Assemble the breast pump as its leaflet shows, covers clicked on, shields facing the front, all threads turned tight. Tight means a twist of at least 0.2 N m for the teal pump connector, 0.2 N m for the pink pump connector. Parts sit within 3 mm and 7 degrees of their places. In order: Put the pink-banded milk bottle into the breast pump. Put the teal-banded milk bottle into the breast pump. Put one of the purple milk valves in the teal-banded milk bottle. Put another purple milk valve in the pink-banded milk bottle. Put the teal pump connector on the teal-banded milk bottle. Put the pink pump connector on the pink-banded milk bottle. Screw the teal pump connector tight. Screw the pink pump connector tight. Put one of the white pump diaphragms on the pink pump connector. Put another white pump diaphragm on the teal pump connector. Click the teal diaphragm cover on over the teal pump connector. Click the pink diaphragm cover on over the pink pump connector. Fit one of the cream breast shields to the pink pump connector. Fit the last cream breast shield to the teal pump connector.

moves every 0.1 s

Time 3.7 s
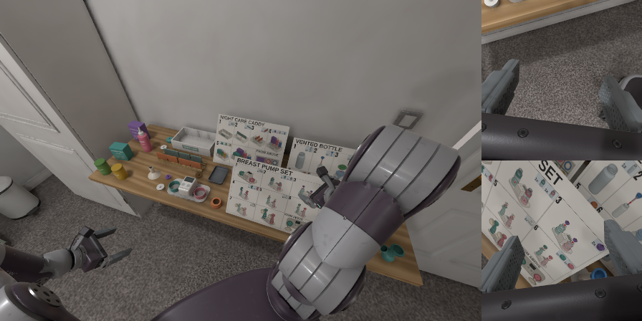C545 R564642356487567573576459551094e548543290 L392673320536570561573520435094e390567273

R501499499 L500499499
B501500497
R500500499 B502499488
L501500500 B504497476
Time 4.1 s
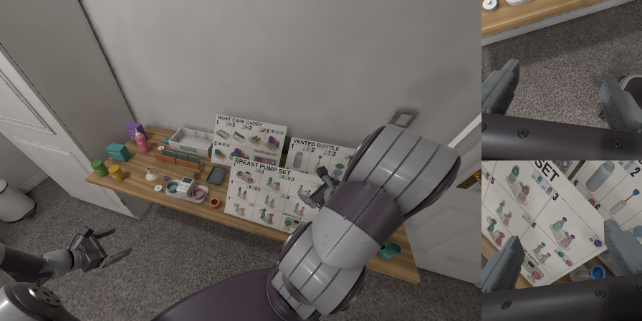C545 R564642356487567573576459551094e547543291 L392673320536570561573520435094e390567272

B506496464
B509494453
B510493443
B511492435
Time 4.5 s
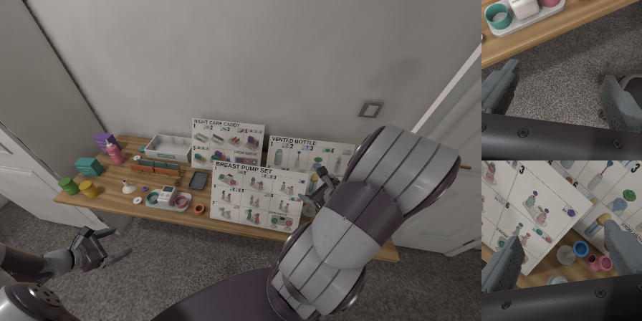C545 R564642356487567573576459551094e546543291 L392673319536570561573520435094e389567269

B512492428
B514491424
B514491422
B513491422
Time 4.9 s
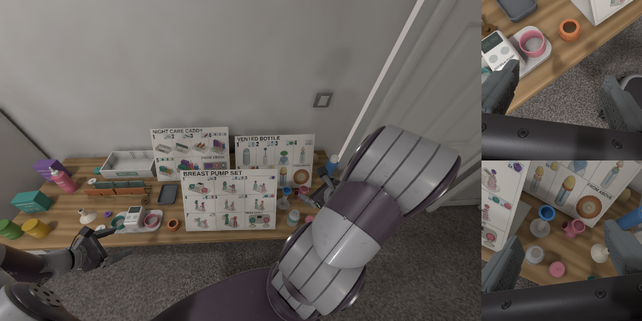C545 R564642356487567573576459551094e546543291 L392673319536571561573520435094e389567268

B513491423
B513491428
B512492433
B510493441
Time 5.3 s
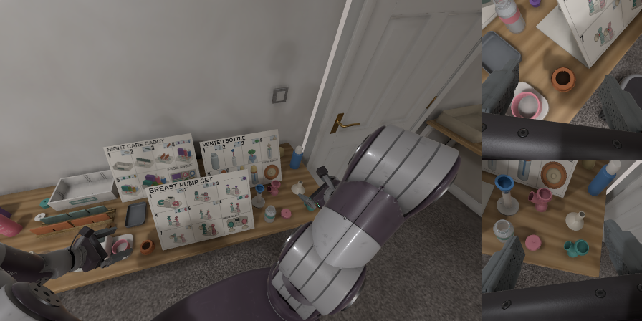C545 R564642356487567573576459551094e546543291 L392673319536571561573520435094e389567269

B509494450
B507496462
B505497473
B502498486
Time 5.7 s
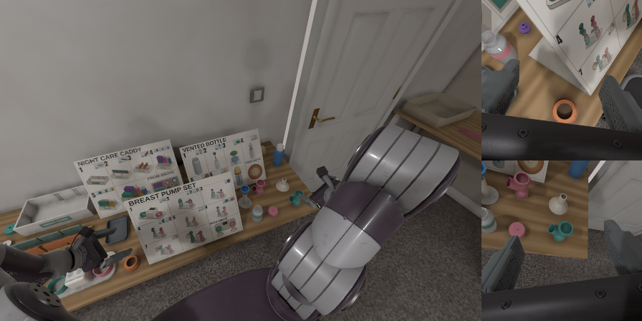C545 R564642356487567573576459551094e547543290 L392673319536571561573520435094e389567271

hold
hold
hold
hold
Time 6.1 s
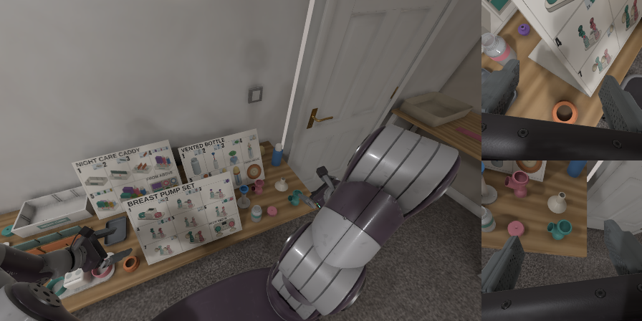C545 R564642356487567573576459551094e547543291 L392673320536570561573520435094e390567273

hold
hold
hold
L495496503500497499500
L488492508500494498497
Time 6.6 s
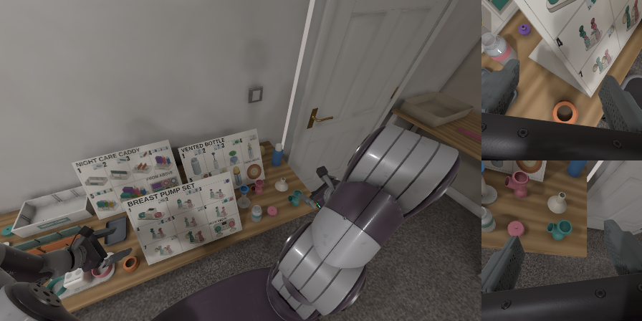C545 R564642356487567573576459551094e547543290 L391672320535570562574519436094e390567273

L480487514500490497500
L475485519500486496496
L475489523500483496500
L479497525500482495500
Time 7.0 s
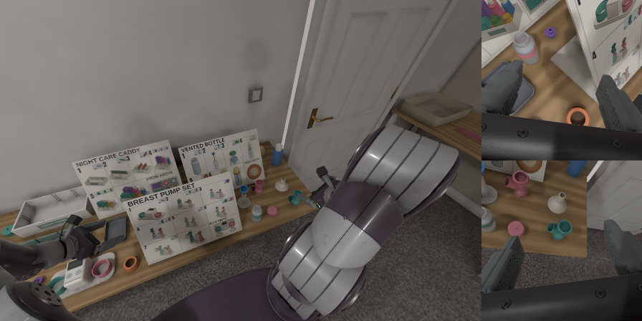C545 R564642356487567573576459551094e547543290 L381668328527569567586514451087e391565273

L486508528501481495500
L492518530501481495497
L495523531501481495500
L496526531501481496500
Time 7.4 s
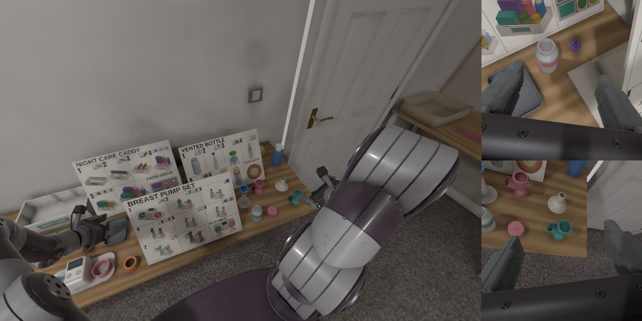C545 R564642356487567573576459551094e547543290 L376674341513567573597507477084e391572281

L497527533502481496500
L498527532502483496500
L498522525502487497500
L499514516501491499500
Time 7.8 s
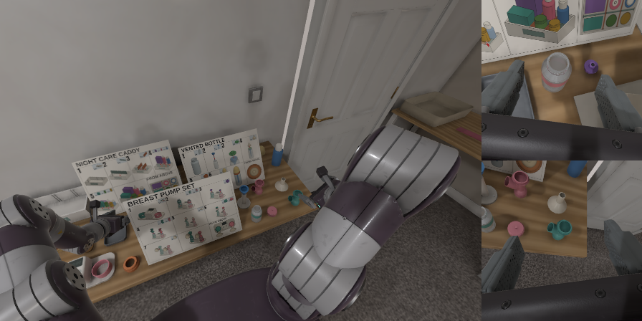C545 R564642356487567573576459551094e547543290 L375685354500564577600500500084e393584292

L500507507
hold
hold
L500499499
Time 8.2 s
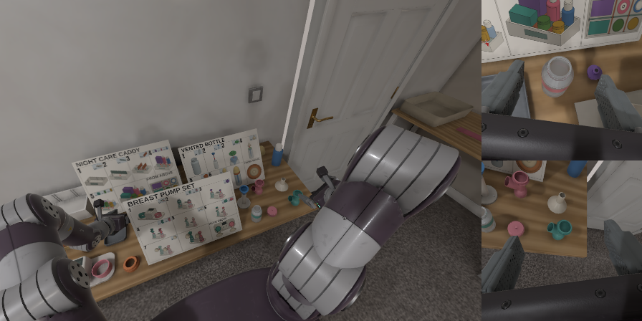C545 R564642356487567573576459551094e547543290 L375687356497564577600500504084e394586294

hold
hold
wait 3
L500501503500500500496
L499505509500500500492
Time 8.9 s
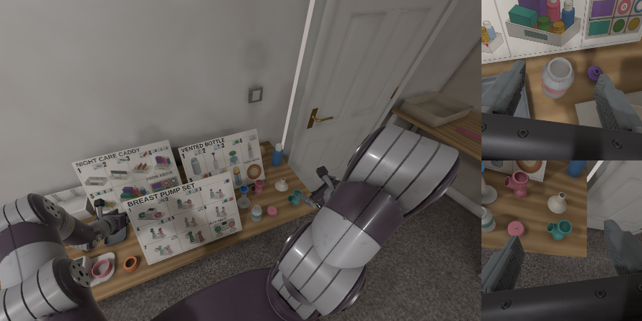C545 R564642356487567573576459551094e547543290 L375688358497564577600500504076e394586294

L499511515500500500494
L499515519500500500494
L499517515
L499517509
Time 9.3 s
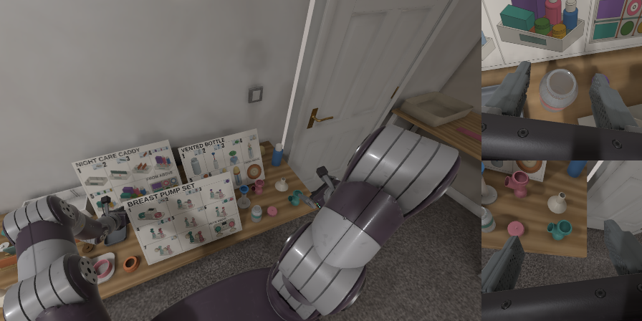C545 R564642356487567573576459551094e547543290 L374695364497565576600500504070e395594298

L501514503
L501512500
L500507499
L500504499
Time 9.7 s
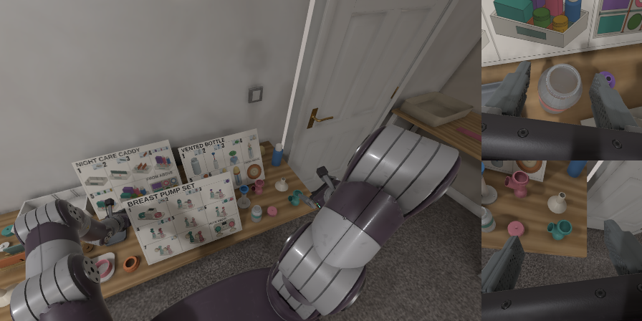C545 R564642356487567573576459551094e547543290 L374699365497564576600500504070e394599299

L500501499
hold
hold
L500499499500500500492
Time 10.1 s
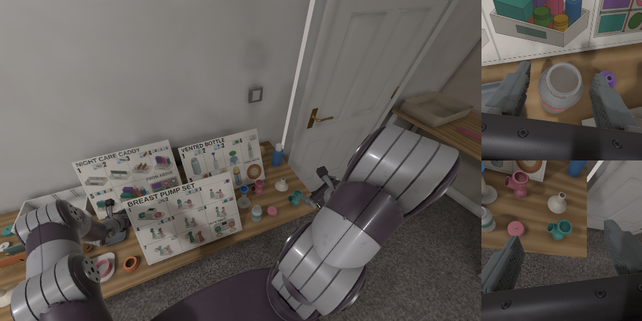C545 R564642356487567573576459551094e547543290 L374700365497564576600500504067e394600299

hold
L500499499501500500492
hold
L501499499500500500492
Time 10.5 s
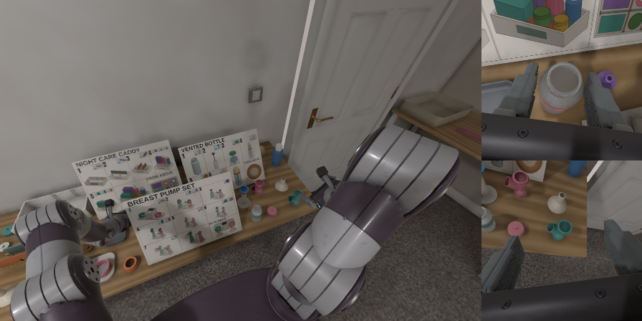C545 R564642356487567573576459551094e547543290 L374700365497564577600500504050e394600299

hold
L500499500500500500492
hold
L500499499500500500492
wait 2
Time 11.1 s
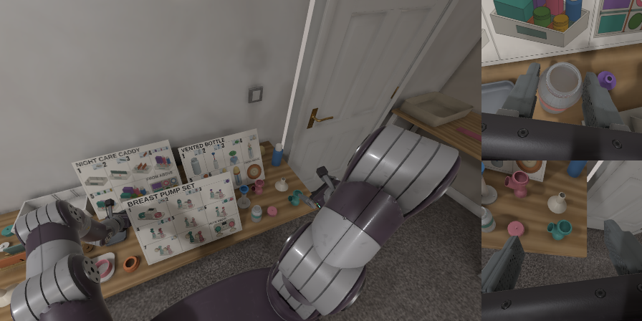C545 R564642356487567573576459551094e547543290 L374700365497564577600500504050e394600299

R495505500499500501500 L501495499
R488512501498500503497e505502510 L501491499
R478521503496500505500e506506518 L500485500
R470529504494500507495e505512524 L500482499
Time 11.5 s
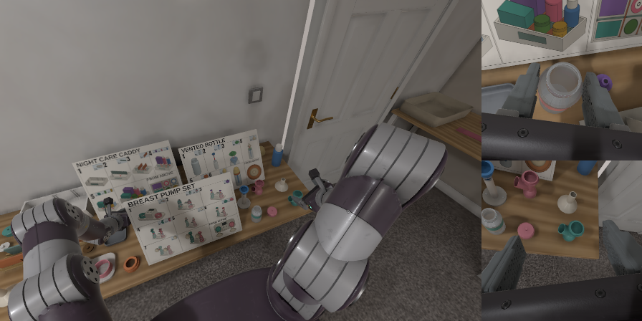C545 R557650357483570570578466552087e549545294 L374696365497564577600500504050e395597299

R465535504493501508500e504517529 L501484499
R463536504492501508500 L501489499
R462536505491501508500 L500494500
R462537504491501508500
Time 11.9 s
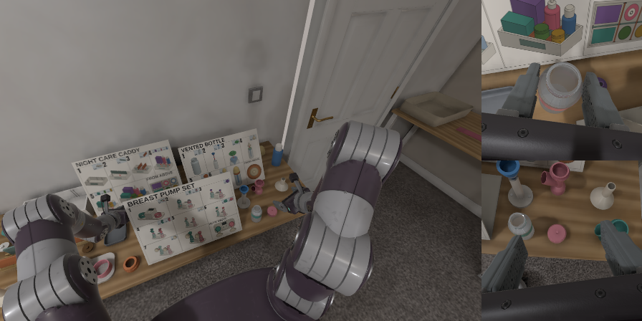C545 R541665359476576561582482554087e549552308 L374692365497564577600500504050e395592298

R462537504491501508500
R462536504491501507497
R464534504492501506500
R467531504493502504500
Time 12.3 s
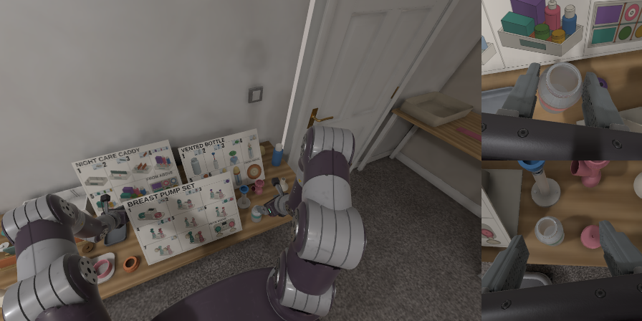C545 R526681361470581551584496554084e543564322 L374692365497564577600500504050e395592298

R475523502495501503500
R483515501
R493507500
R498502499
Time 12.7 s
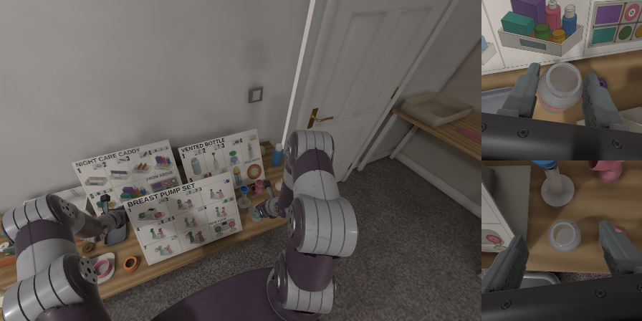C545 R520687362469582548584500554084e538570328 L374692365497564577600500504050e395592298

hold
hold
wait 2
R501498499
hold
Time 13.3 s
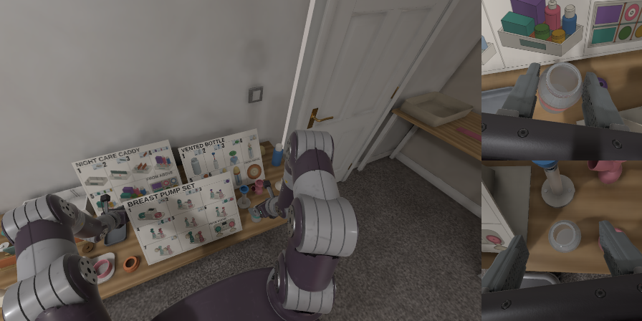C545 R520687362469582549584500554084e537570328 L374692365497564577600500504050e395593298

hold
hold
R499504502500500500496
R497509504500500500492
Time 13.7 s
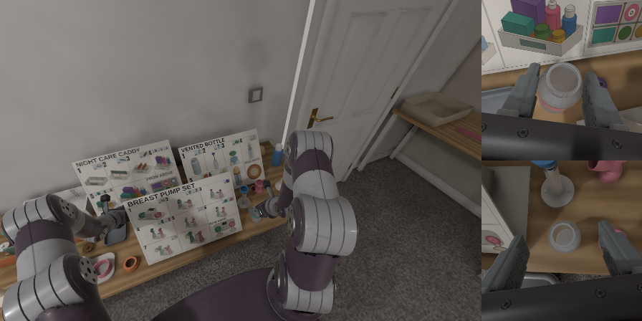C545 R520688363469582549584500554076e537571328 L374692365497564577600500504050e395592298

R495515507500500500492
R494519509500500500494
R495520507
R498518503
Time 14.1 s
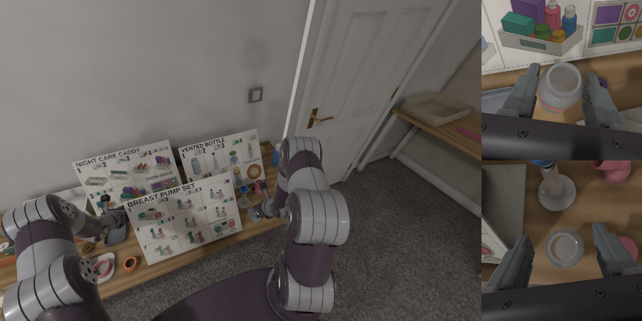C545 R517696366469582548584500554070e535579333 L374692365497564577600500504050e395592297

R500515500
R500512499
R500507498
R500503499
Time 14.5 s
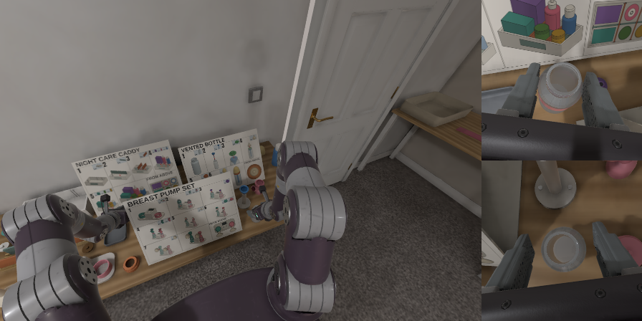C545 R517701366469582548584500554070e535584335 L374692365497564577600500504050e395592298

hold
R501500499
R501500499500501501492
hold
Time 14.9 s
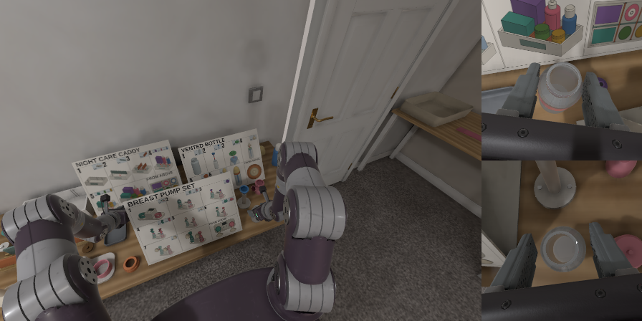C545 R517702366469582549585500553062e535585336 L374692365497564577600500504050e395592298

R500499499500500500492
hold
R500499499500500500492
hold
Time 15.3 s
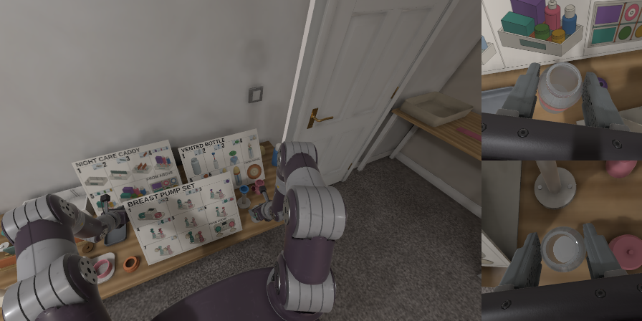C545 R517701366469582549585500553050e535585336 L374692365497564577600500504050e395592298

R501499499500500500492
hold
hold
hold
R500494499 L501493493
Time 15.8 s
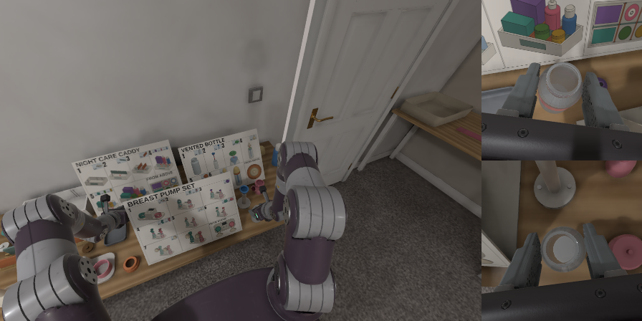C545 R517701366469582548585500553050e535585335 L374692365497564577600500504050e395592298

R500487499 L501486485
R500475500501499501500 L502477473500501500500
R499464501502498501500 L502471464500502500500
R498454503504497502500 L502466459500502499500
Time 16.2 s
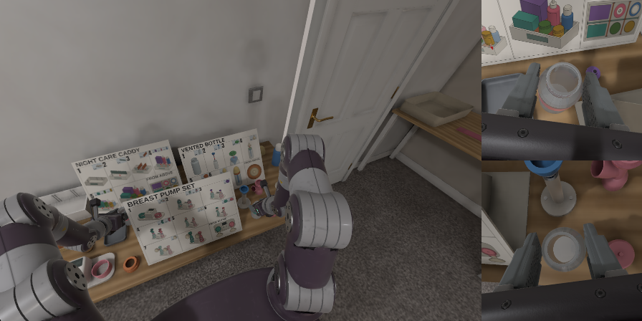C545 R517689366468581550584500555051e535576331 L375681353497564577600501503050e394582291

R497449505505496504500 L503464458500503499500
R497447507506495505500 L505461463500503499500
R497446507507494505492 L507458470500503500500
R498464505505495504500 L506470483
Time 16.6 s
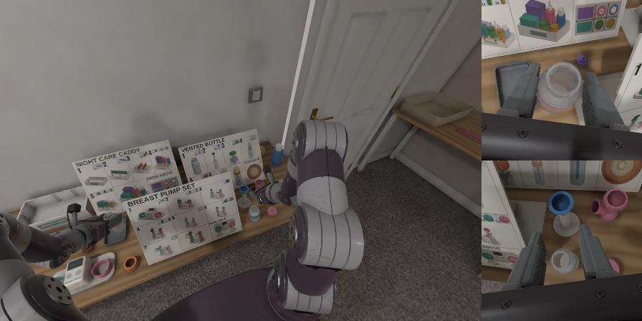C545 R515667370459573554580499560034e537559321 L377665339500564577600501500050e396566279

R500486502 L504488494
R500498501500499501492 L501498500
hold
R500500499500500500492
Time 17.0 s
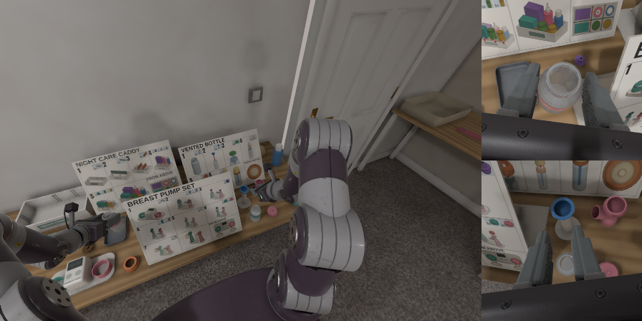C545 R515666370458573554579500561018e538557319 L377664338501564577600500499050e397563277

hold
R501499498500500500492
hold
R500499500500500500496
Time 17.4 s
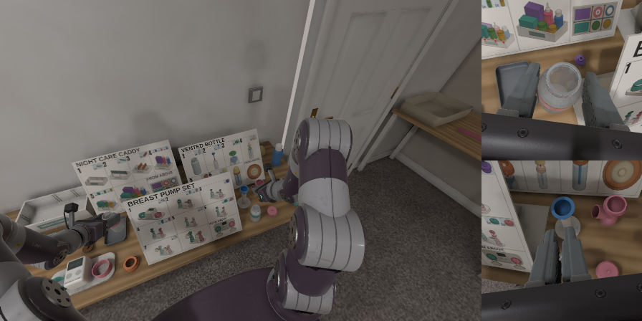C545 R515666370458573554579500561000e538557320 L377664338500564577600500499050e397563277

hold
hold
R501500498500500500535
R502505497499501499500
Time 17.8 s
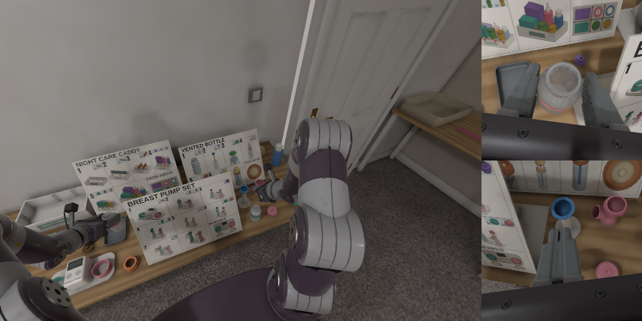C545 R515667370458573554579500561015e538557319 L377664338500564577600500499050e397563277

R503512494498502499540
R504522491497503498540
R506530488495504496540
R507534486494505496515
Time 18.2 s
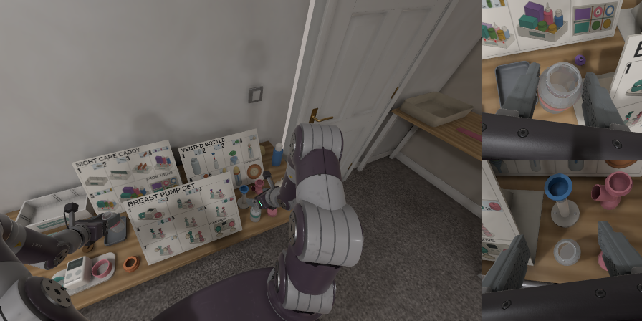C545 R517677366464578551582500557085e537563323 L377664338500564577600500499050e397563277

R507533485495505496500
R506526488496504497500
R504517492
R502508495499501499500
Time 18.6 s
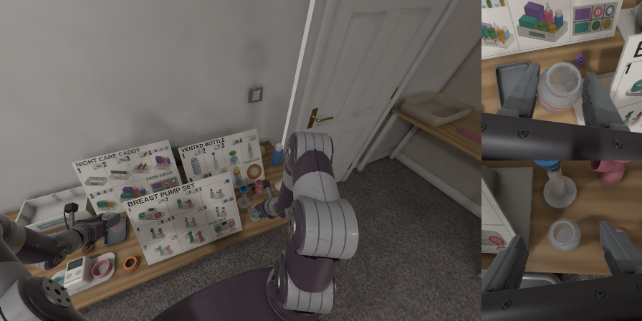C545 R519688362469582549584500554085e537571327 L377664338500564577600500499050e397563277

hold
hold
hold
R499503503500500500495
R497507506500500500492
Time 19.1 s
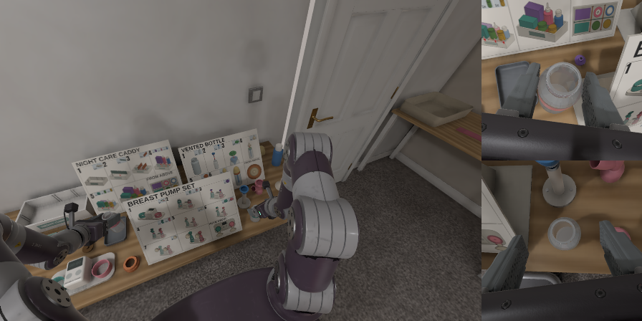C545 R519688362469582549585500553080e536572328 L377664338500564577600500499050e397563277

R494513509500500500494
R493517510500500500494
R495519508
R498518504
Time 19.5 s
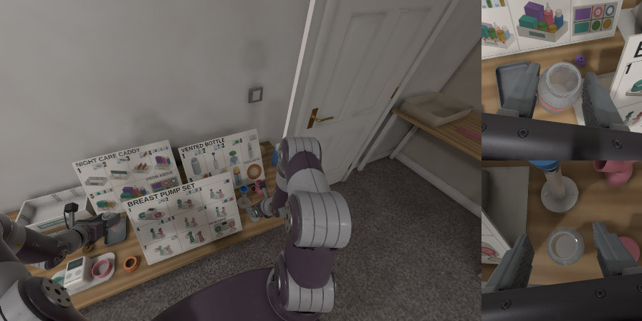C545 R516695366469582548584500554071e534579332 L377664338500564577600500499050e397563277

R499514501
R500510499
R501507498
R501504499
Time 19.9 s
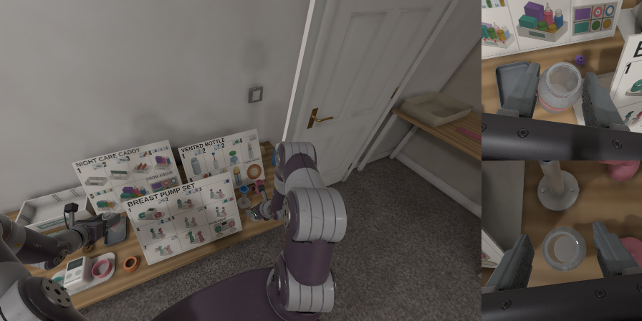C545 R516701367469582548584500554071e534584334 L377664338500564577600500499050e397563277

hold
hold
R500499499500500500492
hold
